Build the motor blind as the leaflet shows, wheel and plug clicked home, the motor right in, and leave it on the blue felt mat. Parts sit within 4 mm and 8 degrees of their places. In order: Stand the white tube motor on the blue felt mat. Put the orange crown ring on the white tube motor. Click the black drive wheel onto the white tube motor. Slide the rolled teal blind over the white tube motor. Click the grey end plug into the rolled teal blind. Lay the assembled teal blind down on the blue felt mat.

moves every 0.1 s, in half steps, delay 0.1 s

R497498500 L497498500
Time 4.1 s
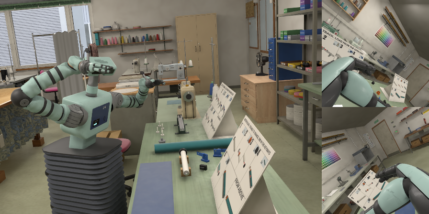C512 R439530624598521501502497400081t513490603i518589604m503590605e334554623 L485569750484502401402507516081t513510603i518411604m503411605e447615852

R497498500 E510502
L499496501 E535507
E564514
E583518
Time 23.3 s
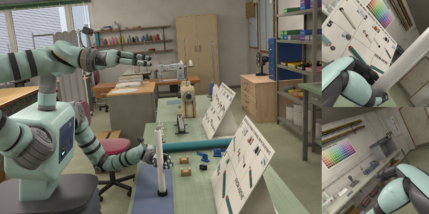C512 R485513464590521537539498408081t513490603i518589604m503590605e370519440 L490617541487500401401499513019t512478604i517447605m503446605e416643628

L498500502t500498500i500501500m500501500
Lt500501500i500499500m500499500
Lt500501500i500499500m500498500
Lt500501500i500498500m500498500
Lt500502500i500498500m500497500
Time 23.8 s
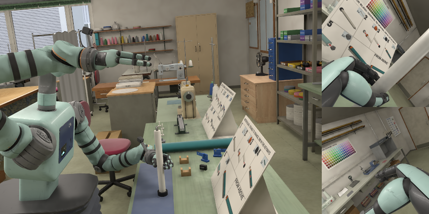C512 R485513464590521537539498408081t513490603i518589604m503590605e370519440 L490617541487500401401499513023t513480605i517445606m503444605e416643628

Lt500507500i500491500m500493500
L500496504t500512500i500487500m500488500
L500492522i500487500m500488500
L502490542
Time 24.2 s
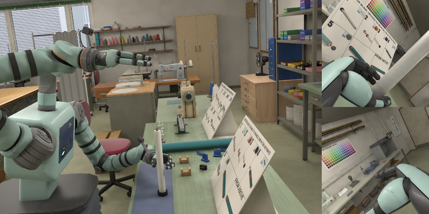C512 R485513464590521537539498408081t513490603i518589604m503590605e370519440 L490617542487501401401499513040t513488605i517435606m503435605e416643628

L506488560
L508486574502500500500t500501500
L510488580506496500500
L514492584512492502500e490474552
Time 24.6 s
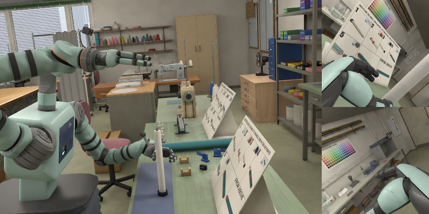C512 R485513464590521537539498408081t513490603i518589604m503590605e370519440 L492615556488502401401499512050t513492605i517429606m503430605e415639639

L520498588520486504500
L526500592526482504500
L526500592530480506500
L526502592532478506500
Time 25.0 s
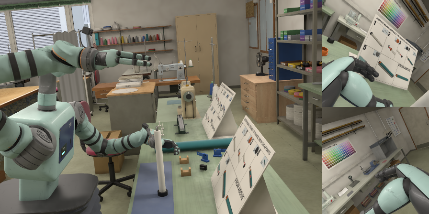C512 R485512464590521537539498408081t513490603i518589604m503590605e370519440 L497616576499518402400495500050t513493605i517429606m503430605e413631652

L528502592532478506500e494456546
L528502590532480506500e498458538
L530502584532480506500
L536502572532478506500
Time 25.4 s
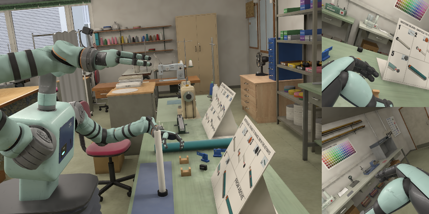C512 R485512464590521537539498408081t513490603i518589604m503590605e370519440 L505617597513542410402492483050t513493605i517429606m503430605e412621663

L552500542532478506500
L570496508532478506500
L584494484532478504500
L590494472532478504500
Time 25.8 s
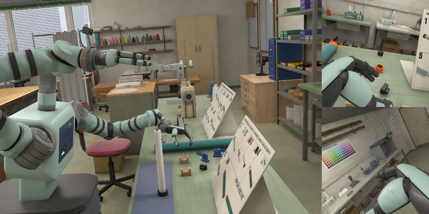C512 R485512464590521537539498408081t513490603i518589604m503590605e370519440 L518619604524562426406494465050t513493605i517429606m503429605e422614664

L588496474532478506500
L584502484532478506500
L578514508532478504500
L570522528532480504500
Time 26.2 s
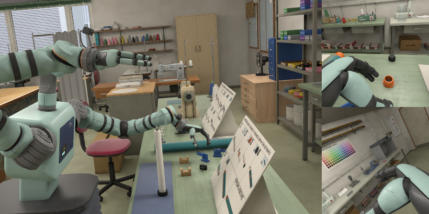C512 R485513464590521537539498408081t513490603i518589604m503590605e370519440 L538620602531579447414500450050t513493605i517429606m503429605e442610653

L556524534528482504500
L542522530522486502500
L522512516514492500500
hold
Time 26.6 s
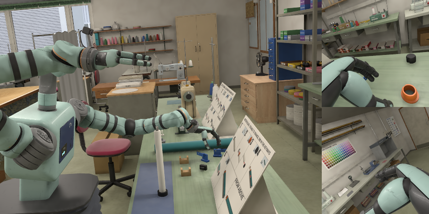C512 R485513464590521537539498408081t513490603i518589604m503590605e370519440 L550626610534588466420508440050t513493605i517429606m503429605e451607645

hold
hold
hold
hold
L498498498
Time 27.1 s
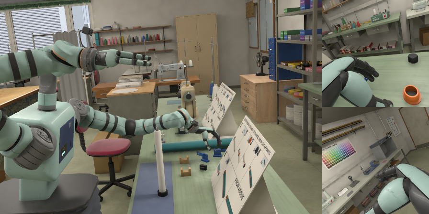C512 R485512464590521537539498408081t513490603i518589604m503590605e370519440 L550626610534588468420509440050t513493605i517429606m503429605e452607644

L498498498
hold
hold
L512510482496496498500
L526526464494490496500
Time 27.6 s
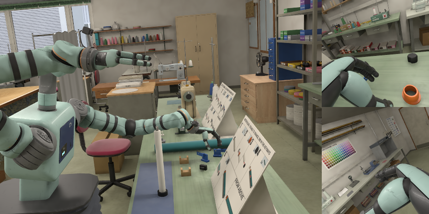C512 R485512464590521537539498408081t513490603i518589604m503590605e370519440 L550626609534588467420509440050t513493605i517429606m503429605e452607644

L534538454494486496500
L536542450494484494500
L526540462496488494500
L512536478498494496500
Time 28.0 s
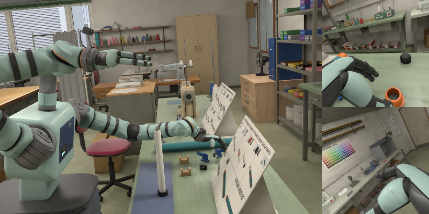C512 R485513464590521537539498408081t513490603i518589604m503590605e370519440 L558634600540585467427508432050t513493605i517429606m503429605e456610632

L502528492
L500520500
hold
L498500500
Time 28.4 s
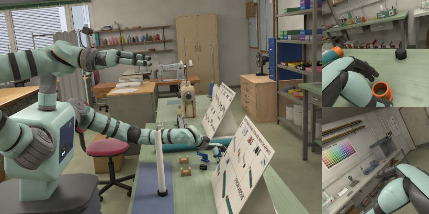C512 R485512464590521537539498408081t513490603i518589604m503590605e370519440 L560641597542585467429508430050t513493605i517429606m503429605e457612627

hold
hold
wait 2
L498496502
L498496504
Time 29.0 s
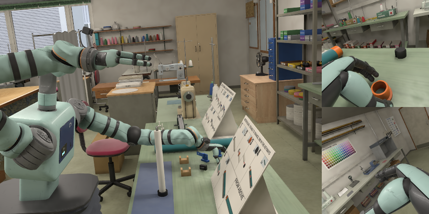C512 R485513464590521537539498408081t513490603i518589604m503590605e370519440 L560642597542585467429508430050t513493605i517429606m503429605e457612627

hold
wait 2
Lt500495500i500504500m500505500
L496498498500498500500
Li500504500m500505500
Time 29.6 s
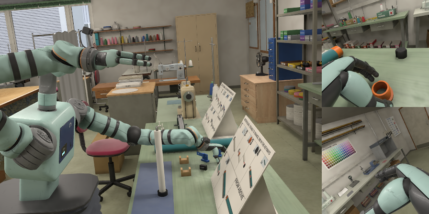C512 R485513464590521537539498408081t513490603i518589604m503590605e370519440 L560642597542585467429508430049t513492605i517430606m503430605e457612628

Lt500496500i500505500m500505500
Lt500496500i500505500m500505500
Lt500496500i500506500m500505500
Lt500496500i500506500m500505500
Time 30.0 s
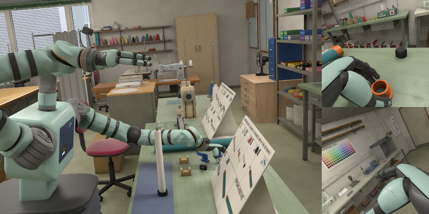C512 R485513464590521537539498408081t513490603i518589604m503590605e370519440 L560642597542585467429508430037t513486605i517436606m503437605e457612627

Lt500496500i501507500m500505500
Lt500495500i501507500m500505500
Lt500499500i500503500m500501500
Lt500494499i499504499m500501499
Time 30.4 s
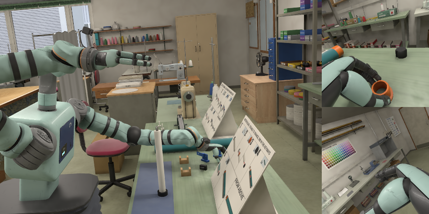C512 R485513464590521537539498408081t513490603i518589604m503590605e370519440 L560642597542585467429508430030t513484605i518442606m503442606e457612627

L498494500t501490498i499506498m500502499
L498476500500506500500t501487497i500508497m500503498
L498452500500510500500
L492432496500514500500t501487498i500509498m500505499
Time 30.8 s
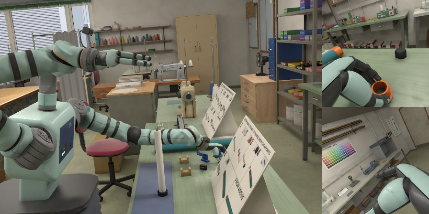C512 R485513464590521537539498408081t513490603i518589604m503590605e370519440 L560640597542585467428508431028t513483605i518443606m503442605e457611628

L482422490500518500500t500489498i499505499m501508498e504474526
L466420478500518500500t500490498e500478528
L454420466500518500500
L446422458500520500500
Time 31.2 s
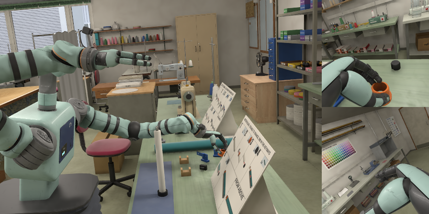C512 R485512464590521537539498408081t513490603i518589604m503590605e370519440 L556625594538585462420509440025t513481604i518446605m503441606e457607633

L442426452498520500500
L440426452498518500500
L438424452500518502500
L440424452500520502500e512472504
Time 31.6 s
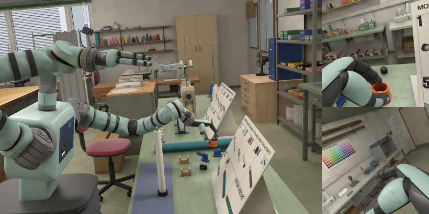C512 R485513464590521537539498408081t513490603i518589604m503590605e370519440 L544608584533584457413509452025t513481604i518446605m503441606e457605636

L440424452500520502500
L440424454500520502500
L440424452500520500500
L440424452498520500500
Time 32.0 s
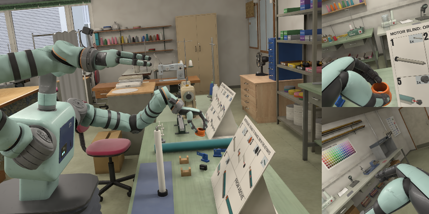C512 R485513464590521537539498408081t513490603i518589604m503590605e370519440 L530592574526585453407509465025t513481604i517446605m503441606e460599636

L440424452498520502500
L438426452500518502500
L438432452500518502500
L440450452500520502500
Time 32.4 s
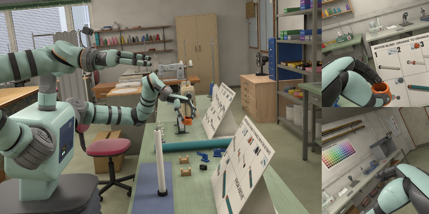C512 R485513464590521537539498408081t513490603i518589604m503590605e370519440 L517576563519584450403509479025t513481604i517446605m503441606e464589634

L440470454500520500500
L442486454498520500500i500503499
L442496454498520502500e508502480
L440502454500518502500e508504476
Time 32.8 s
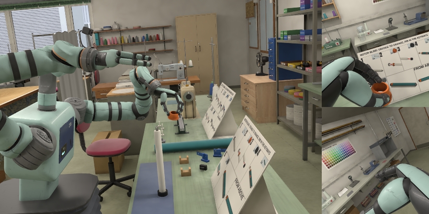C512 R485513464590521537539498408081t513490603i518589604m503590605e370519440 L504570552512584448401509493025t513481604i518446605m503441606e467582631

L442504456500518500500
L452502462500516500500
L462502472500512502500
L478500486498508502500
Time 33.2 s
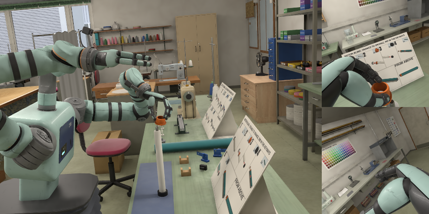C512 R485513464590521537539498408081t513490603i518589604m503590605e370519440 L492571543504585447401509506025t513481604i518446605m503441606e468582626

L492498498
hold
hold
L498496502500500498500
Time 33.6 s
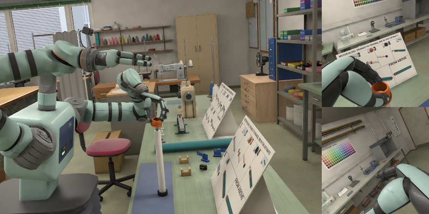C512 R485513464590521537539498408081t513490603i518589604m503590605e370519440 L489571541502584446401508509025t513481604i518446605m503441606e469582625

L496498502494500496500
L496498504488500492500
L498498506486500490500
L496498506484500492500t499489497
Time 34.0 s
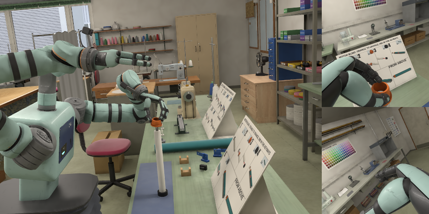C512 R485513464590521537539498408081t513490603i518589604m503590605e370519440 L489571541505582443401512509025t513481604i518446605m503441606e468586626

L496498504484500492500
L496500504484500492500e488548496
L496500504486500490500
L496500504486500492500t499493499i500501500
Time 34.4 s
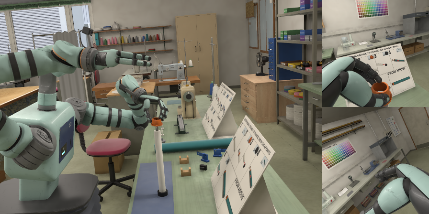C512 R485513464590521537539498408081t513490603i518589604m503590605e370519440 L489571541509574433402519507025t513481604i518446605m503441606e465595626

L498502504490500496500
L498506502
L498506500
L498508502
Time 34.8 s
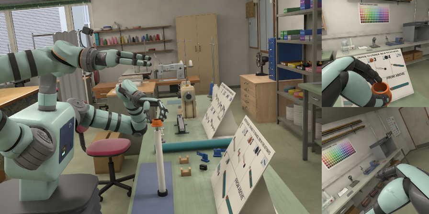C512 R485513464590521537539498408081t513490603i518589604m503590605e370519440 L489572542512569428403523506025t512482604i518446605m503441606e463601626

L498508502
L496508502
L496508502
L498508500
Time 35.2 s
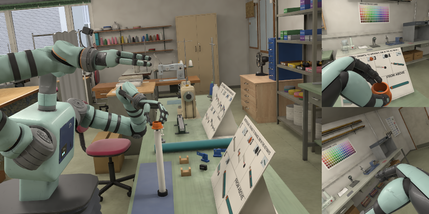C512 R485513464590521537539498408081t513490603i518589604m503590605e370519440 L489575542512569428403523506025t512482604i518446605m503441606e462603627

L498508500
L498508502
L498506502t501492499
L498506502
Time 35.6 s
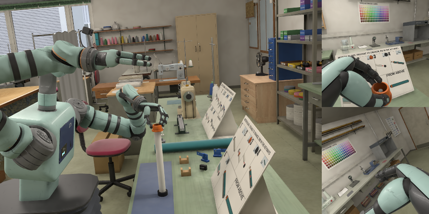C512 R485513464590521537539498408081t513490603i518589604m503590605e370519440 L489577542512569428403523506025t512482604i518446605m503441606e461605627

L496508502
L496508502
L498508500
L498508500
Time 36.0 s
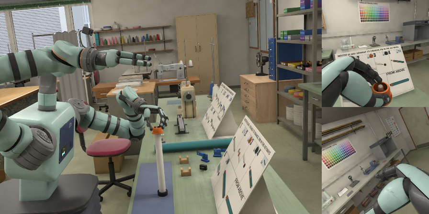C512 R485513464590521537539498408081t513490603i518589604m503590605e370519440 L489579542512569428403523506025t513482605i518446605m503442606e460607627

hold
hold
hold
L498520502e484524498
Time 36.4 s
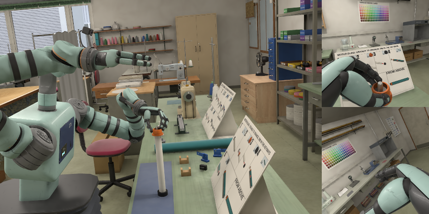C512 R485513464590521537539498408081t513490603i518589604m503590605e370519440 L489581542512569428403523506025t513482605i518446605m503442606e459609627

L498544502500500498500e468546500
L498562502
L498578502500502500500t499490498i499505499m500506498
L498584502t499489498
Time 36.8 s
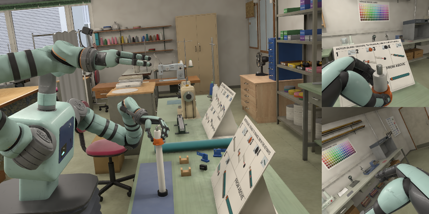C512 R485513464590521537539498408081t513490603i518589604m503590605e370519440 L489592542512569428403524506026t514482605i518444605m503442605e453617628

L498586500500502500500t499490498
L498584500t499491498i499504499
L498582502500502500500t499490498i500505499
L498582502t499488498
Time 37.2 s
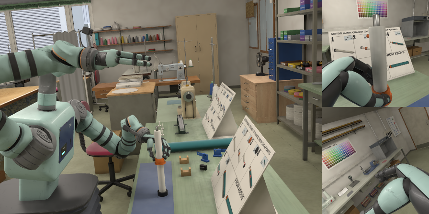C512 R485513464590521537539498408081t513490603i518589604m503590605e370519440 L489611542511569428403523508026t513482605i518444605m503442605e440629631

L498582502t499488497i500506498
L498574502500502500500
L498566500m501507497
L498552502i499506499
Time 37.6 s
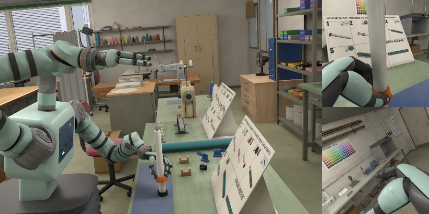C512 R485513464590521537539498408081t513490603i518589604m503590605e370519440 L489628542510569428403523509026t513482604i518444605m503442605e429635634

L498536502
L498522500
L498512500
Lt500490498i499505499
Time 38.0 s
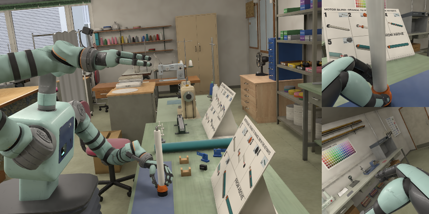C512 R485513464590521537539498408081t513490603i518589604m503590605e370519440 L489636542510569428403523509026t513482604i518444606m503442605e425637634

Lt500489498i499506498
hold
hold
L498500502t500494499i500503499m500503499
Lt500499500i500500501m500500501
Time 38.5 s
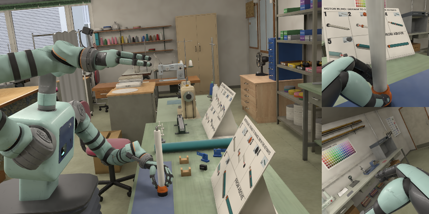C512 R485513464590521537539498408081t513490603i518589604m503590605e370519440 L489637542510569428403523509026t513482604i517445605m503442605e424638634

Lt500501500i500499500m500499500
Lt500502500i500498500m500499500
Lt500502500i500498500m500498500
L500498500500502498500t500503500i500497500m500497500
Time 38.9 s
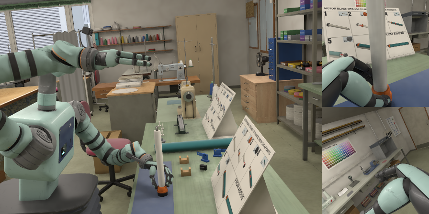C512 R485513464590521537539498408081t513490603i518589604m503590605e370519440 L489637542510569428403523509030t513484604i518442606m503440605e424638634

L500498500504508500500t500508500i500489500m500492500
L500496500508516502500t500509500i500488500m500490500
L500496498512524502500t500506500
L502496498516530504500
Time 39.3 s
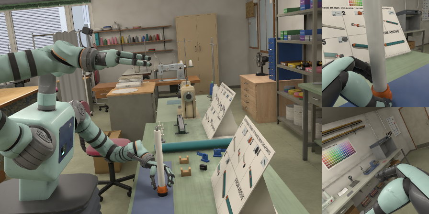C512 R485512464590521537539498408081t513490603i518589604m503590605e370519440 L489637541503572431404522518047t513491605i518432606m503432606e428635636

L502496498516532504500
L502496498516532504500
L502496498516532504500
L502496498516532504500
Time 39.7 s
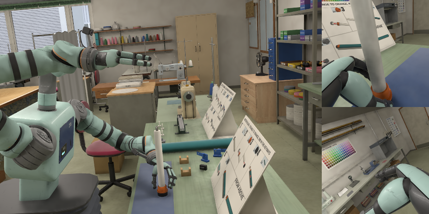C512 R485513464590521537539498408081t513490603i518589604m503590605e370519440 L489638541486580441411516543051t513493605i518429606m503429606e440622642

L502496498514534502500
L504496500510534502500
L502496500506534502500
L500496500502536500500
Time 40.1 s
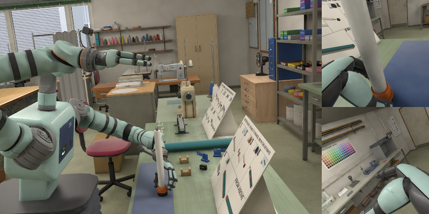C512 R485513464590521537539498408081t513490603i518589604m503590605e370519440 L490638541471584455425510565051t513493605i518429606m503429606e450611642

L500496498500536500500
L500496498500536500500
L500496498500536500500
L500496498500536500500
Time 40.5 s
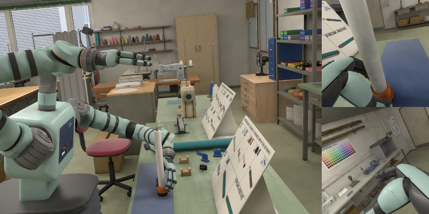C512 R485513464590521537539498408081t513490603i518589604m503590605e370519440 L490638541460585465446509583051t513493605i518429606m503429606e455608638

L498498498500536500500
L498498498500534500500
L500496498500534500500
L500496498500536500500
